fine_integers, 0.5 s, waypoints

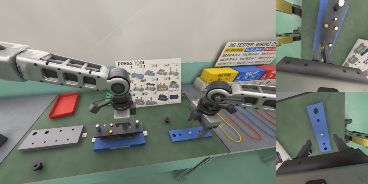R 341 -297 74, 0 0 -100, -100 -3 0, 74. L 350 21 129, 0 0 -100, 100 1 0, 10. Base. Camera 125 -9 477, 78 -8 -62, -10 -99 0
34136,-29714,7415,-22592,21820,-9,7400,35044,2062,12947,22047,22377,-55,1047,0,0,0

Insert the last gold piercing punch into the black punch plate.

34140,-29692,7349,-22518,21922,-79,7400,35044,2062,9547,22055,22343,58,0,-23,-3,4
